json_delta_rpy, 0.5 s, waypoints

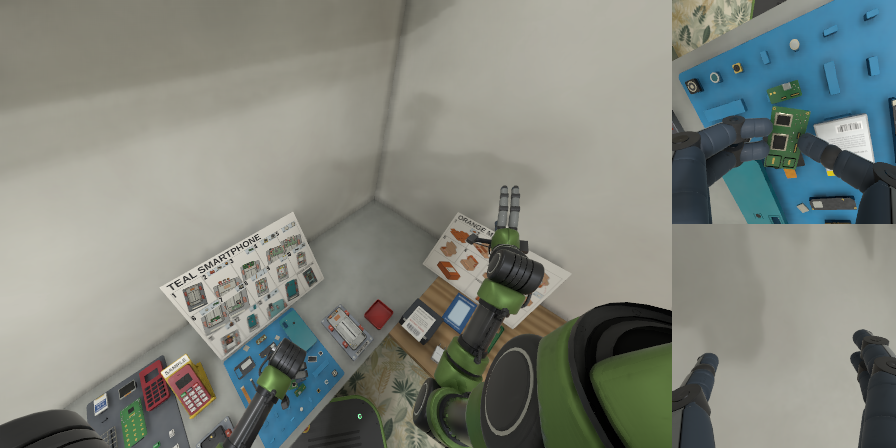R 500 -538 1274, 87 -46 19, -3 34 94, 126, tips 0 -75 146, 12 74 147, -12 74 147. L 259 114 807, 2 -21 -98, -18 96 -21, 22, tips 0 21 129, 12 -18 131, -12 -20 131. Base. Camera 110 -11 1707, 67 -9 -73, -13 -99 0

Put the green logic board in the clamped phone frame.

{"right": {"position": {"x": 0.5, "y": -0.2, "z": -0.3}, "rotation": {"roll": -0.1, "pitch": 0.0, "yaw": 0.0}, "thumb": {"thumb_x": 0.0, "thumb_y": 0.1, "thumb_z": 0.0}, "index": {"index_x": 0.0, "index_y": -0.1, "index_z": 0.1}, "middle": {"middle_x": 0.0, "middle_y": -0.1, "middle_z": 0.1}}, "left": {"position": {"x": 65.4, "y": -60.6, "z": 1.4}, "rotation": {"roll": -6.0, "pitch": -2.3, "yaw": 40.1}, "grip": 0.06, "thumb": {"thumb_x": 0.0, "thumb_y": -4.3, "thumb_z": -1.4}, "index": {"index_x": 0.0, "index_y": 2.8, "index_z": -1.5}, "middle": {"middle_x": 0.0, "middle_y": 3.1, "middle_z": -1.3}}}
